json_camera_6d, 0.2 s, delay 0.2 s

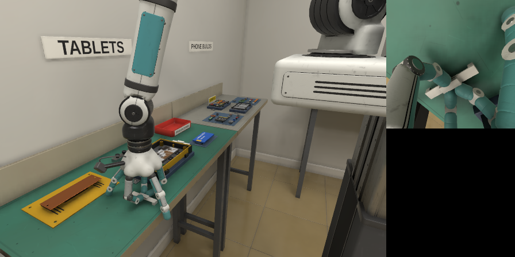R -135 190 621, -1 94 34, 46 -30 83, 12, tips 0 -13 132, 97 -32 141, 8 11 133, -8 11 133, -97 -32 141. Base. Camera 401, 1 -94 -35
{"arm": {"position": [-0.135, 0.190, 0.621], "rotation": [-0.887, -0.165, 0.432, 0.463, -0.299, 0.835], "gripper": 0.012, "thumb": [0.000, -0.013, 0.132], "index": [0.097, -0.032, 0.141], "middle": [0.008, 0.011, 0.133], "ring": [-0.008, 0.011, 0.133], "little": [-0.097, -0.032, 0.141]}, "base": [0.000, 0.000, 0.000]}

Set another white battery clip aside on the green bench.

{"arm": {"position": [-0.135, 0.191, 0.621], "rotation": [-0.887, -0.160, 0.434, 0.462, -0.301, 0.834], "gripper": 0.014, "thumb": [0.000, -0.014, 0.132], "index": [0.098, -0.032, 0.141], "middle": [0.009, 0.013, 0.133], "ring": [-0.009, 0.013, 0.133], "little": [-0.097, -0.032, 0.142]}, "base": [0.000, 0.000, 0.000]}
